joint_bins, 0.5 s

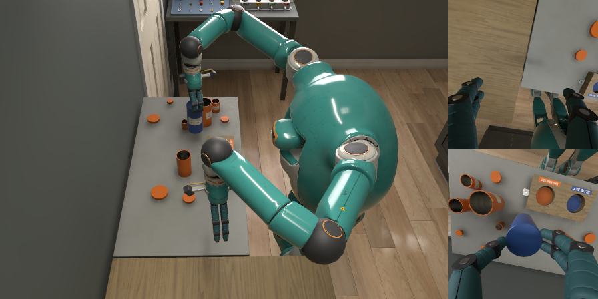R joints 93 79 -66 113 104 -95 -42, 419 -263 195, -1 -1 -100, -13 99 -1, 52, tips 0 -35 146, 12 35 147, -12 34 146. L joints 95 78 -60 111 -74 100 -33, 420 254 229, 0 0 -100, 0 -100 0, 126, tips 0 75 145, 12 -74 147, -12 -74 147. Torso joints 472. Base. Camera 521 887 1119, -13 -69 -71, -98 17 1

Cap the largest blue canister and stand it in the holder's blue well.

145 77 123 152 127 133 206 75 128 128 128 128 129 128 128 129 128 127 127 127 128 127 127 128 255 128 128 128 128 128 128 128 128 128 129 128 128 128
